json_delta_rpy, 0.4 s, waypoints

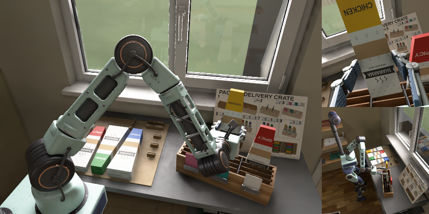R 396 -485 290, 94 -22 -26, -23 -97 2, 74. Base. Camera -342 -384 846, 82 18 -55, 21 -98 -1

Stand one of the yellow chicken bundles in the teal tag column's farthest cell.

{"arm": {"position": {"x": 32.5, "y": -11.9, "z": -23.0}, "rotation": {"roll": 0.9, "pitch": -0.6, "yaw": -1.9}, "grip": 0.51}, "base": {"forward": 0.0, "left": 0.1, "turn_left": 0.0}}
